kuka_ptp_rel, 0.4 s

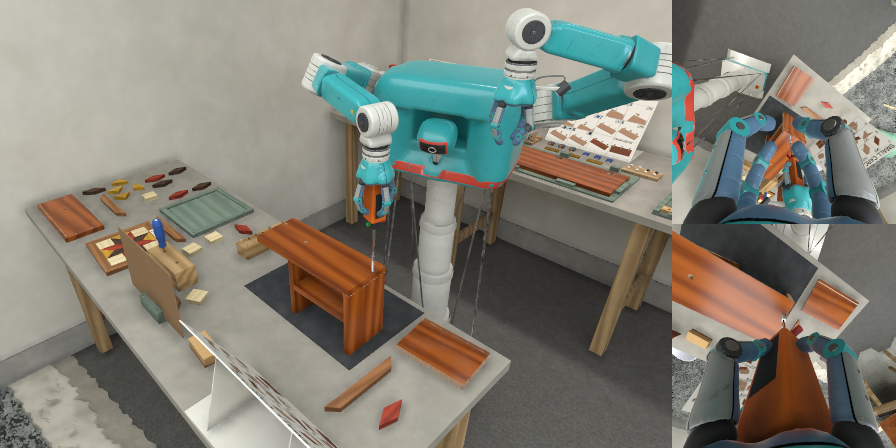R joints 109 21 -92 62 116 -83 0, 508 -4 411, 0 0 -100, 51 86 0, 35, tips 0 -25 122, 26 0 122, 0 23 122, -22 0 122. L joints 113 71 -74 103 -57 104 125, 383 242 587, 1 0 -100, 44 90 0, 29, tips 0 21 123, 22 0 123, 0 -21 123, -22 0 123. Torso joints 637. Base. Camera 1391 413 967, -73 -43 -52, -50 87 -2

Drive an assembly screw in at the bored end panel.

R: PTP_REL {A1 -0.91, A2 -0.28, A3 -0.22, A4 0.48, A5 -0.72, A6 0.94, A7 0.45}
R: GRIP(19.8)
R: SET_middle({middle_x 0.0, middle_y 0.0, middle_z 1.0})
L: GRIP(29.3)
